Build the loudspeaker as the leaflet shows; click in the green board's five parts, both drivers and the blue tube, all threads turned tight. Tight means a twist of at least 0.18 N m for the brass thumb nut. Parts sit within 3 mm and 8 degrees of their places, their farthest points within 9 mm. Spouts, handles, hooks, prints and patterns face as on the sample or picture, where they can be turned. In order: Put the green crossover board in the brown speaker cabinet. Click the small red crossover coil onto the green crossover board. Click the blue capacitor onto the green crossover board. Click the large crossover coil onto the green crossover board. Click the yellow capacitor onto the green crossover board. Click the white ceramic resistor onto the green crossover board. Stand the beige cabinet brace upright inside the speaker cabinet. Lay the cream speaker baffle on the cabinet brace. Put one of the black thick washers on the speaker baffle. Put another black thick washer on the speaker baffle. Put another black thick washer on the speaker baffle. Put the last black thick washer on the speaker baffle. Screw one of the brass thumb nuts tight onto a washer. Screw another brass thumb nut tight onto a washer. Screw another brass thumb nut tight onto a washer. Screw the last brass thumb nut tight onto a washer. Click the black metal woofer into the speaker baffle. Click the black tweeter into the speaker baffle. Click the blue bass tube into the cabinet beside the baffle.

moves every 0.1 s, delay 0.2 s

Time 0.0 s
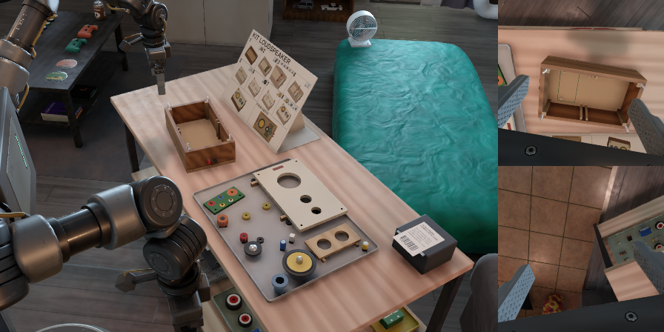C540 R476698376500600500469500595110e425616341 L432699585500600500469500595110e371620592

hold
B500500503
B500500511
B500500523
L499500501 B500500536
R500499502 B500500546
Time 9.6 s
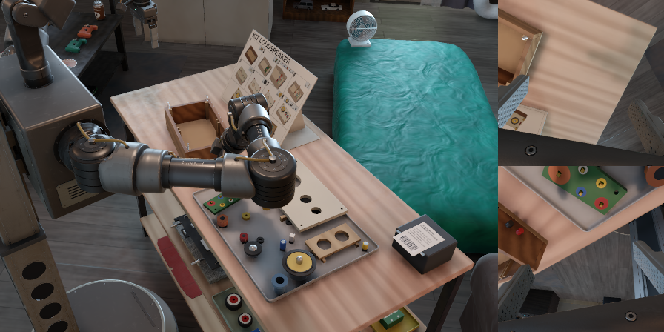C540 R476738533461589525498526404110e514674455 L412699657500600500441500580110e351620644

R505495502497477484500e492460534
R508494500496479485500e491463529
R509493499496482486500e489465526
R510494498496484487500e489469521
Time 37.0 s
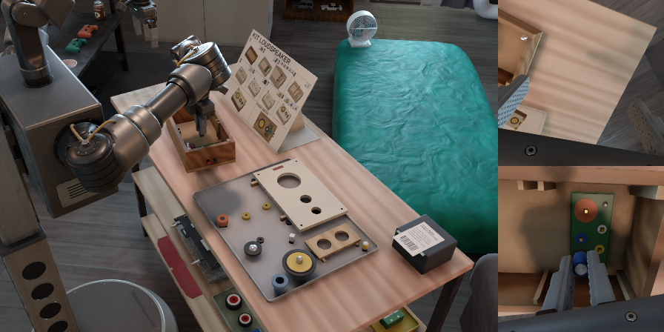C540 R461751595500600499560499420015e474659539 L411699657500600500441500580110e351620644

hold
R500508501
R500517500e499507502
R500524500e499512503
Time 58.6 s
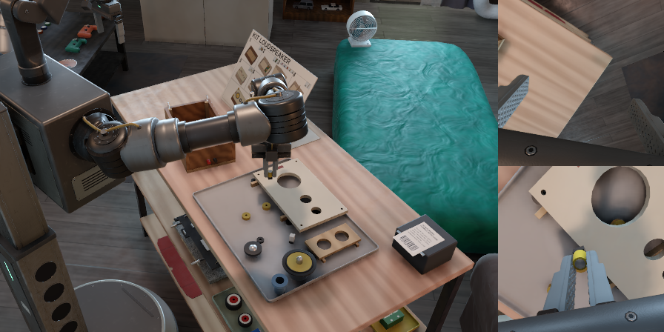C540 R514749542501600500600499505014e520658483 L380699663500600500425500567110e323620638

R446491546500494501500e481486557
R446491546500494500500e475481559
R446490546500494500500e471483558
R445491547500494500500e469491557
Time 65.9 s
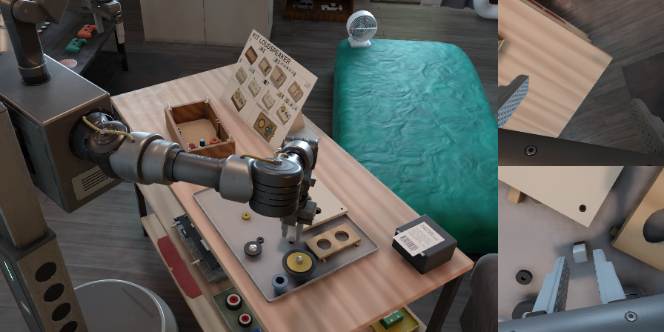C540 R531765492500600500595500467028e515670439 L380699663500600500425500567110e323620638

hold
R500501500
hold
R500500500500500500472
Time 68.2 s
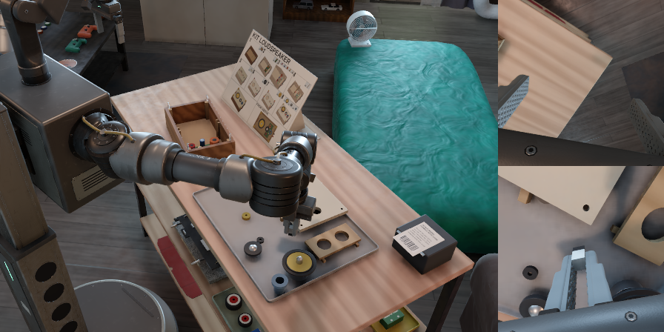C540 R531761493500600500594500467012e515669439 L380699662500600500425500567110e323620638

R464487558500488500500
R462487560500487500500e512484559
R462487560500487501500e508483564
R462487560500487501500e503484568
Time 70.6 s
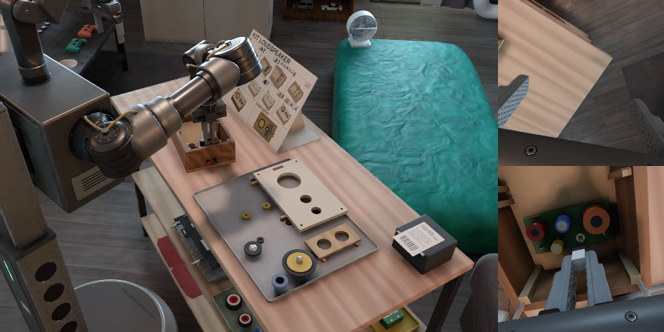C540 R468751588500600500593500537012e494655539 L379699663500600500425500567110e323620638

R500524500
R500521500
R500515500
R500510500
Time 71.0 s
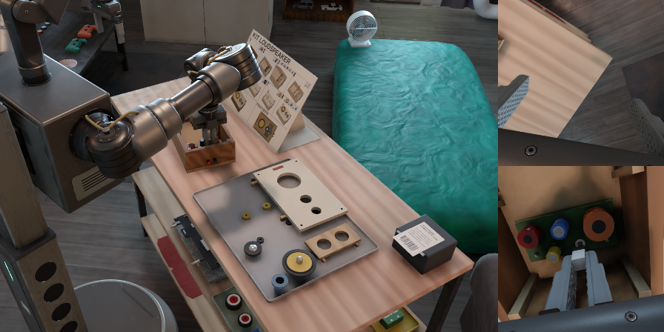C540 R468759588500600500593500537012e494660540 L379699663500600500425500567110e323620638

R500508500
R500505500
R500503500
hold
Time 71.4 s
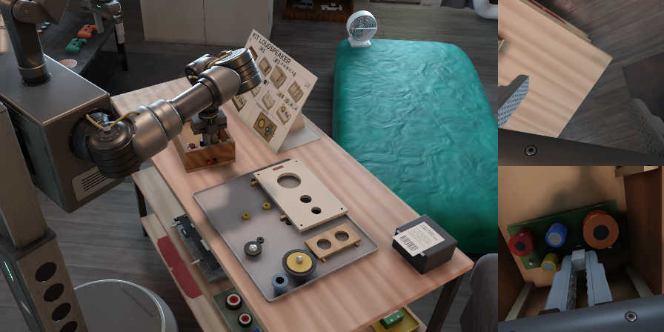C540 R468763588500600500593500537012e494663541 L379699663500600500425500567110e323620638

hold
hold
R500504500
R500509500
R499513500
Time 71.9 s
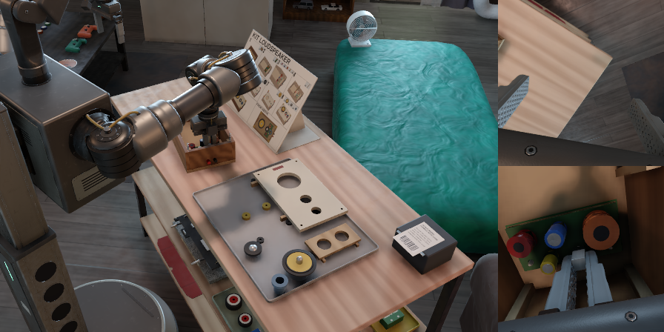C540 R468763588500600500593500537012e494664541 L379699663500600500425500567110e323620638

R500517500
R500517501
hold
hold
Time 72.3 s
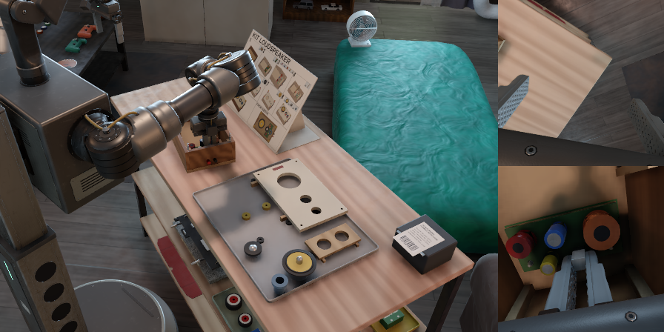C540 R468764588500600501593499537012e494665541 L379699662500600500425500567110e323620638

R500513500
R500509500
R500505500
R500501501499500500510
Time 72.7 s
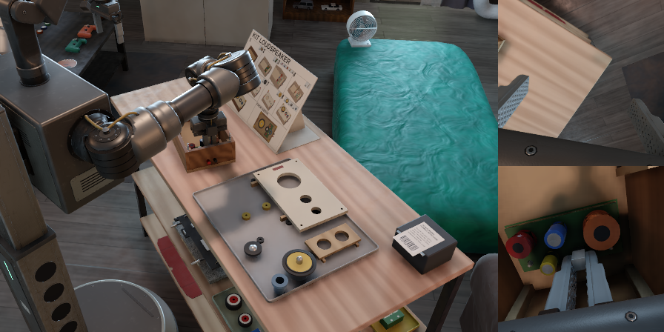C540 R468764588500600501593499537012e494665541 L379699662500600500425500567110e323620638

R500501501500500500507
hold
hold
R500497499
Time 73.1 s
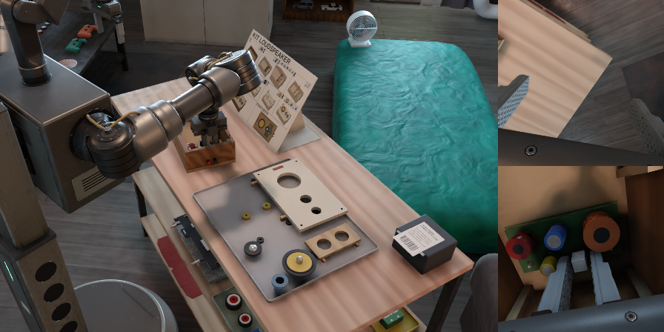C540 R468764589500600500593500537022e494665542 L379699663500600500425500567110e323620638

R500488499
R500476499
R501459499
R504446495500502500500
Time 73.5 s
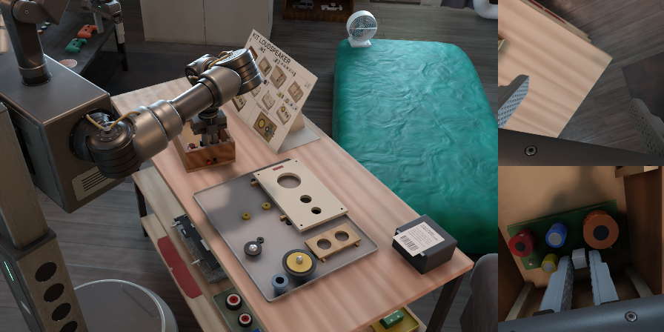C540 R468761588500600500593500537019e494664541 L380699663500600500425500567110e323620638

R514446483500507500500e510460474
R526457468499513500540
R537480455499517500540
R542498450500520501540
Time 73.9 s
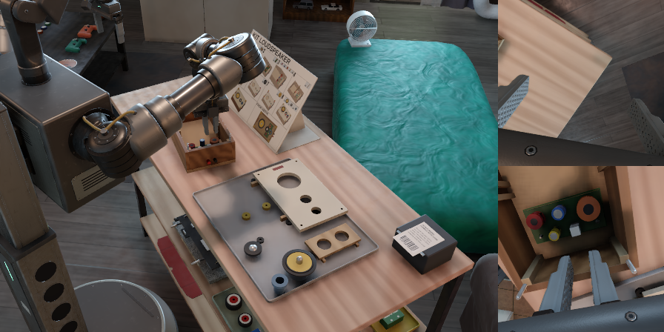C540 R470744586500600501594499534019e496651535 L379699663500600500425500567110e323620638

R544510447500521501540
R544513447500521500540
R542514447499521500539e524510445
R542513447499521500500e520509443
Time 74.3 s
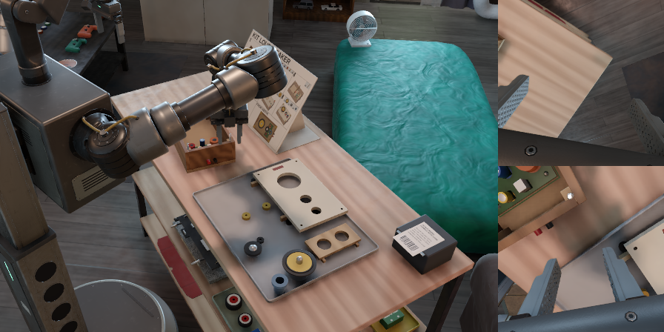C540 R488741566500600501600500506055e509649516 L380699663500600500425500567110e323620638

R543512447500521500500e516510442
R544513447500521500500
R543513448500521500500
R543514447499521500500
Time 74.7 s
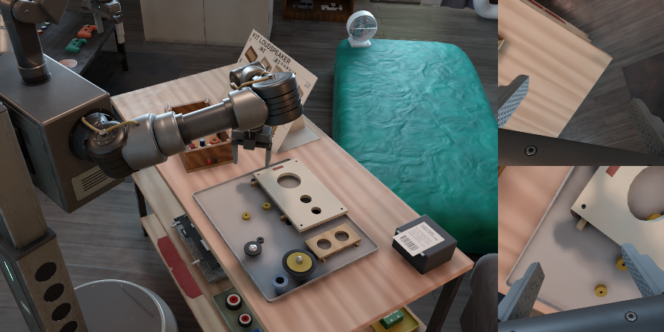C540 R503746548500600500598500481086e518653493 L379699663500600500425500567110e323620638

R542513448499520499500
R543513447499521499500e499512451
R543512448500521499500e496510455
R544512448500521500500
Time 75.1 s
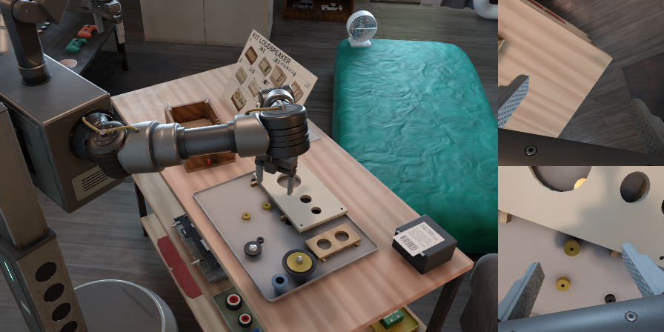C540 R520751528499600500589500454086e521659472 L380699663500600500425500567110e323620638

R543513448500521500500
R543513448500521500500
R541515450500520499500
R537516455499518499500
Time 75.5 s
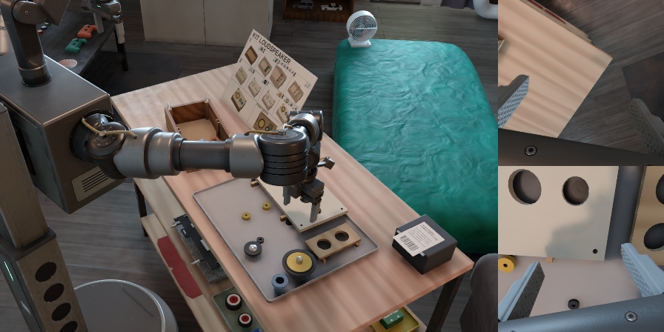C540 R538756508499600500572501431086e519664455 L379699663500600500425500567110e323620638

R527517466499513499500
R517515479500508499500
R508510492
R503504498500501500500
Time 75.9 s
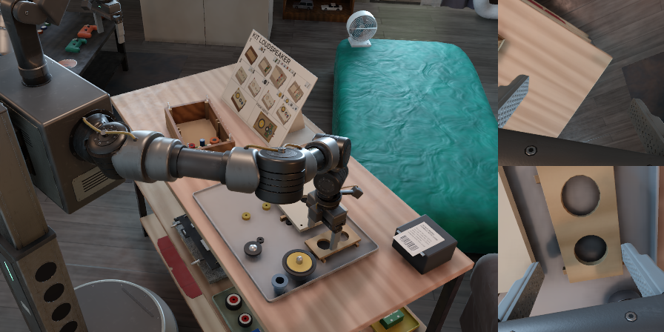C540 R553763490500600500553500415086e518669447 L380699662500600500425500567110e323620638

hold
hold
hold
hold
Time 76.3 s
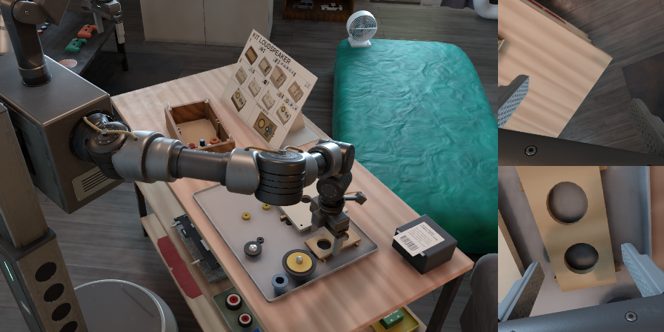C540 R554765488500600500551500414086e518670447 L379699663500600500425500567110e323620638

L498499501
L495498503500500499500
L491496505501500498500
L487494506
L482492508502500498500e481496496
L479492509501500497500e476496495
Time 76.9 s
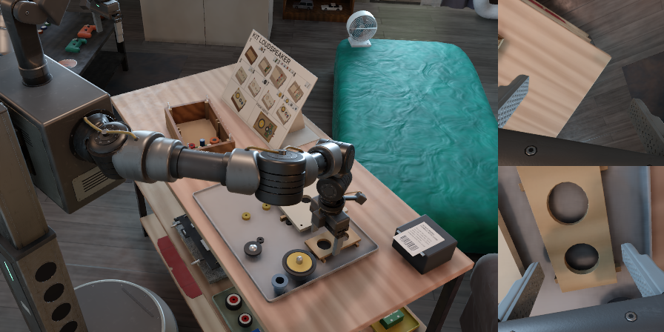C540 R555765488500600500551500414086e518670447 L378699664501600500425501567110e321621638

L476491510502501496500e471498494
L472492510502501495500e467501493
L469492510502501495500e464503492
L467493509501501494500e462505491
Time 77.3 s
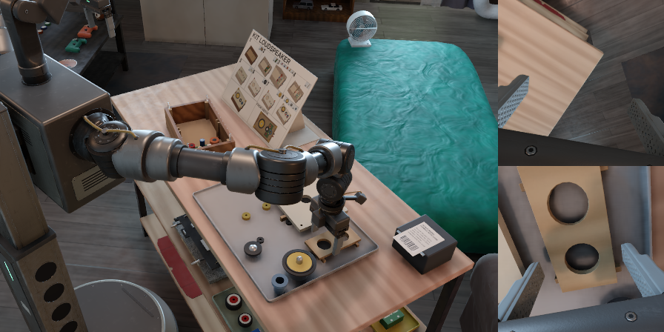C540 R555765489500600500551500414086e518670447 L372696666504600502425502567110e312620636

L466495508501502494500e460509490
L466498506501503493500e458513490
L467501505501504492500e456517490
L468505503501505491500e455522490
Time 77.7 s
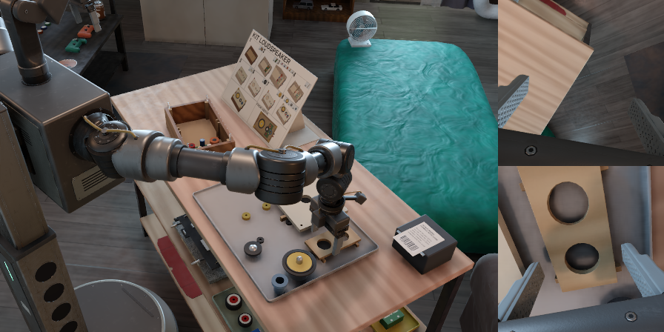C540 R554765489500600500551500414086e518670447 L358693670513599504427507568110e297622632

L471509500501506490500e457527490
L476513497501507489500e459533491
L482516495501509488500e462538492
L490520494501511487500e467542495
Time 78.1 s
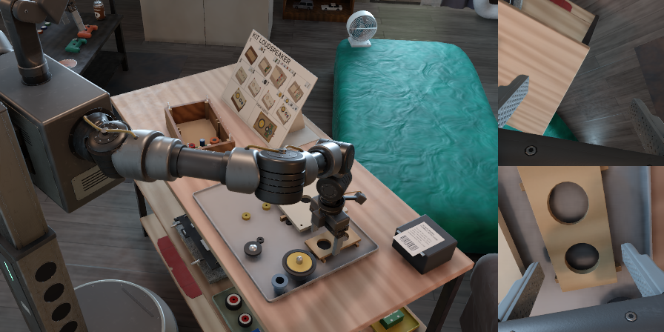C540 R554765489500600500551500414086e518670447 L345694671525597505433514573110e280630628

L498523491501514486500e473547498
L507524489501515486500e479551502
L516526486502518486500e485554505
L526530482502521485500e494555509
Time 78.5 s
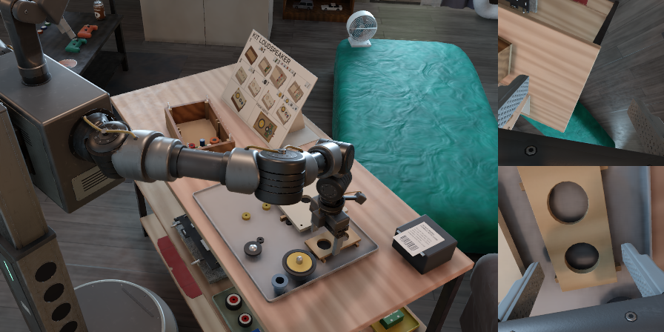C540 R554764488500600500551500414086e518670447 L341701668543590501448523582110e266646625

L536533477503524485500e503558514
L545533472504526485500e512559518
L554529467506529485500e523556521
L562522462507531485500e534551524
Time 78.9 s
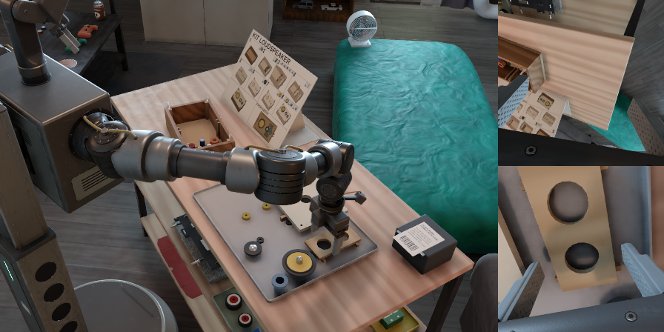C540 R554764489500600500551500414086e518670447 L350713662559580490478528593110e263668628

L567513458509533484500e543541527
L569507452511535484500e551534528
L567502447513536484500e556525527
L562497444514536485500e561516526
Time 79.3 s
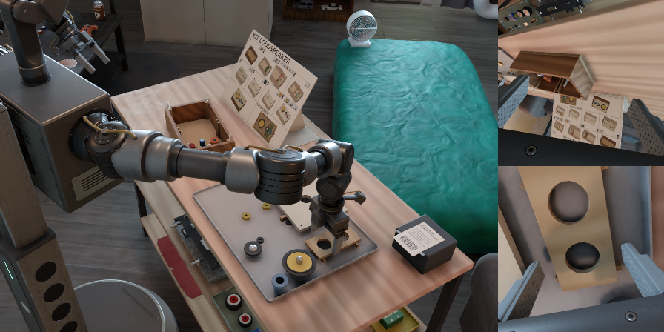C540 R554764489500600500551500414086e518670447 L373722648566569471522518596110e275688638

L558493442516537485500e565504525
L552491441518538486500e568496522
L544490441519537486500e568485519
L536491442519537488500e567478514
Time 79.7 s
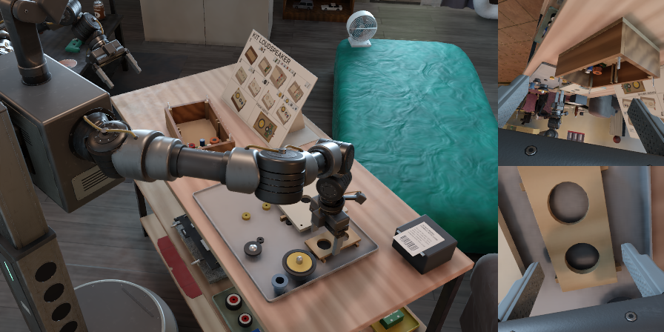C540 R554764489500600500551500414086e518670447 L396722630562564454562496578110e299695649

L528493444520536489500e566469510
L520496449521535490500e563466505
L513498455521534491500e558460501
L508501461521533493500e555457496
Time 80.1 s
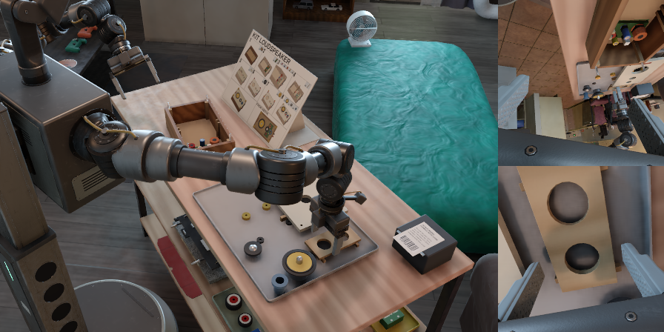C540 R554765489500600500551500414086e518670447 L414719605544570443590465526110e326687655

L503503468522532494500e551454491
L499506474522530496500e547453487
L497507482521528497500e541451483
L495507488520526499500e537453481
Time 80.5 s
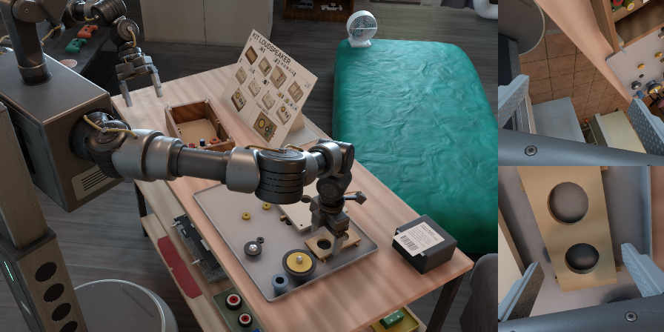C540 R554765489500600500551500414086e518670447 L419719589526582450586456474110e347671655

L493507494519524500500e531456480
L492507499517522500500e526460478
L492506503516520501500e523462476
L493505505515517501500e520466477
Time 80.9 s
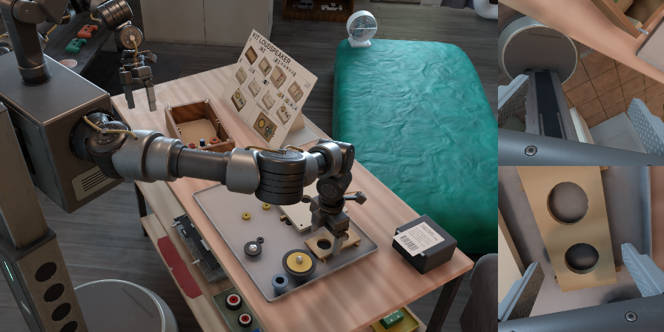C540 R555765488500600500551500414086e518670447 L418721584514593465571466438110e363653648

L493503507514515502500e517470478
L494502508513513502500e514473480
L494502508511511502500e511477482
L495501508509508502500e508481485
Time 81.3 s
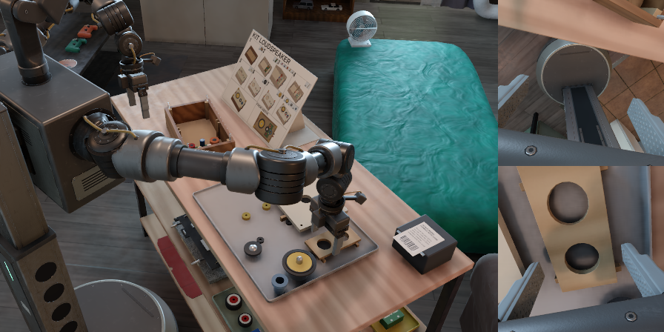C540 R554765489500600500551500414086e518670447 L415724585506598483552483416110e370640639

L496500507507506502500e506486488
L497500505505504501500e504490491
L498500503503503500500
hold
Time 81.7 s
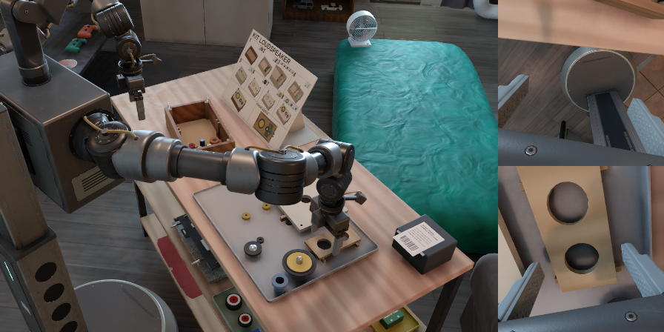C540 R554765488500600500551500414086e518670447 L412725588500600498539498408110e374632633

hold
hold
R500504500
R500509500
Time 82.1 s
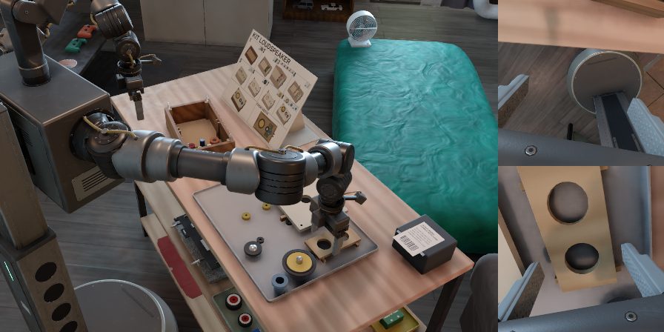C540 R554765489500600500551500414086e518670447 L412725589500600500537500407110e375631632

R500511500
R500509500
R500505500
hold
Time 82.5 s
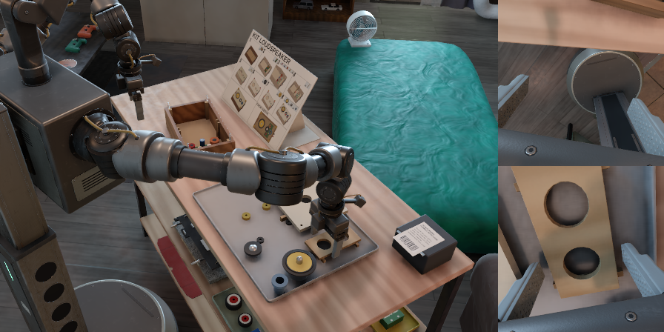C540 R555768488500600500551500414086e518671448 L412725589500600500537500407110e375631632

hold
R500500500500500500460
R500500500500500500460
R500500500500500500460
R499499500500500500460
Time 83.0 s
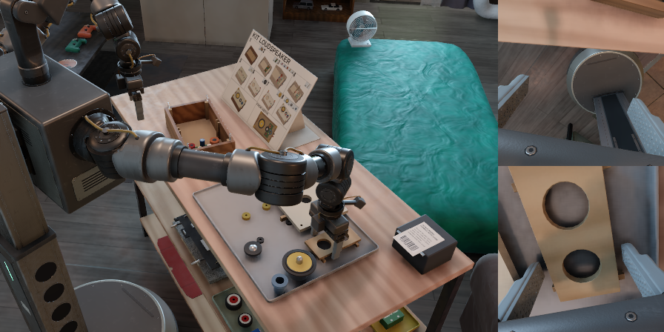C540 R555769488500600500551500414086e518672448 L412725589500600500537500407110e375631632

R499498500500500500490
R500492500500500499490
R500486500500500499490
R500482500
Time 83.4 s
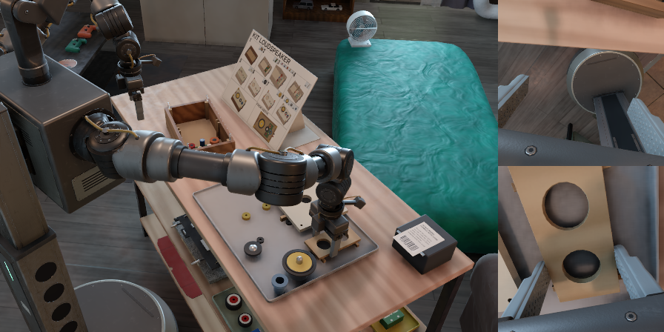C540 R554768488500600500551500414069e518671448 L412725589500600500537500407110e375631632

R499483500
R500489500
hold
hold
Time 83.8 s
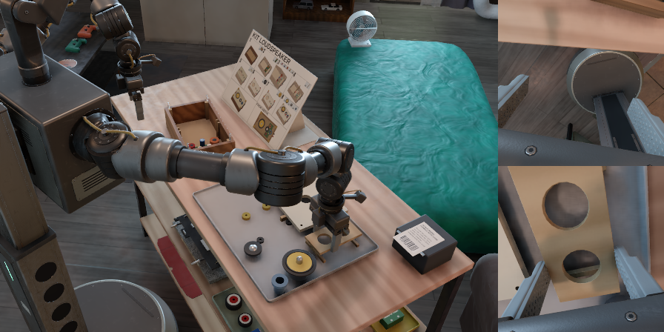C540 R555763488501600500551500414069e518669446 L412725589500600500537500407110e375631632

hold
hold
R491497510503501502500
R481494522507501503500
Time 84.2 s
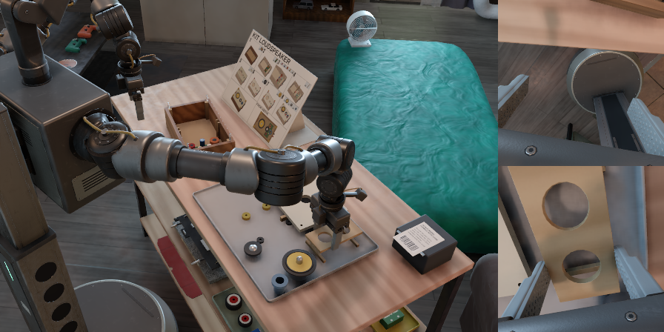C540 R555762488500600500551500414069e518669446 L412725589500600500537500407110e375631632

R469489537513501505500
R459485548517502506500
R453483555519502508500
R450482559520502509500
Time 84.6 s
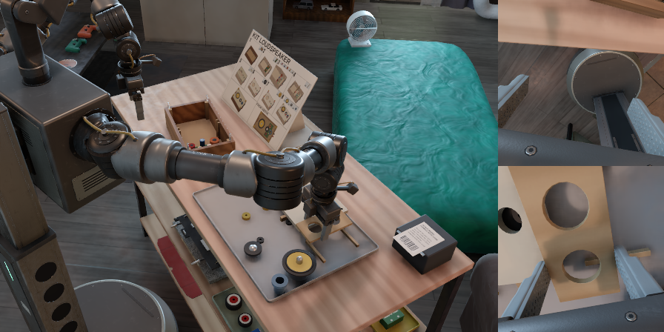C540 R546759498496599511550512414069e517669444 L412725589500600500537500407110e375631632

R450482559521502509500
R450481560521502509500e498505494
R450481559521502509500e500504497
R450480558521501509500e501505502
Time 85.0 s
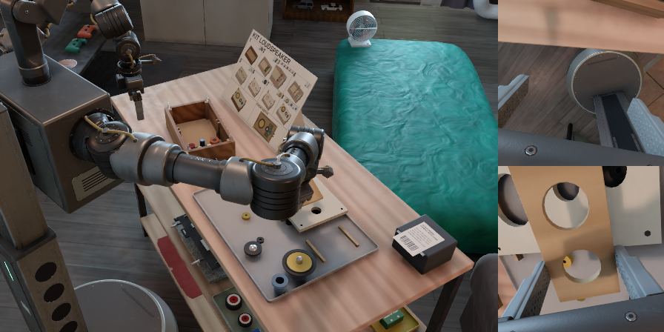C540 R529753517487593533545535418069e515671439 L412725589500600500537500407110e375631632

R450480559521501509500e504508506
R451480559521501509500e506508512 L501499501500500500460
R450479559521502510500 L506492502500500500460
R451479558521502510500 L515484505500500500460
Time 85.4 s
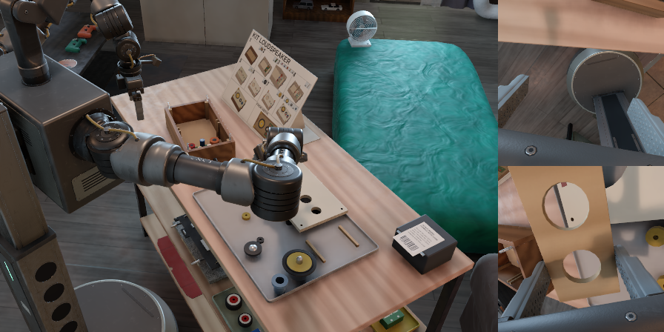C540 R507745542476577559537564432069e516673440 L412724589500600500537500407110e375631632

R450478558521502510500 L533479511500500500460
R451479557521501510500e510518535 L549479518500500500460
R452479556521501510500 L560479522500500501460
R452479556521501510500 L564478524
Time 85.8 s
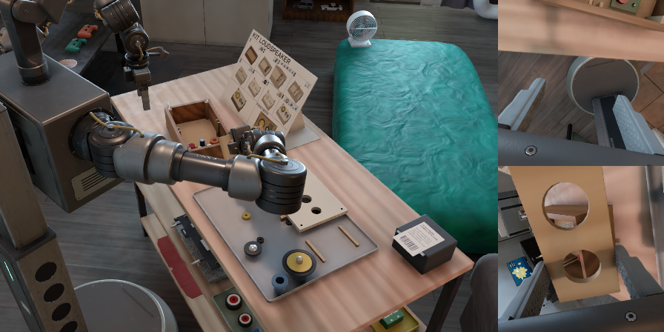C540 R487737564469555578525584451069e519678449 L420718592500600500537500407070e375628630

R452478556521501509500 L565478524e531492467
R452478555521501509500 L564478523
R453479553520501509500 L561478522
R456481550518501509500e488543557 L558480521500499499500
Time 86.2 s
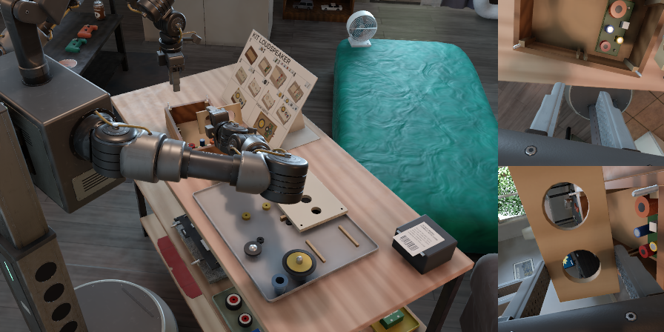C540 R471730583464531588514595472069e521688467 L442711601499600499537500407036e385626621

R466484540515501508500e487534547 L546484517
R476489528510501505500 L532489512
R487494514506500502500 L517494506
hold
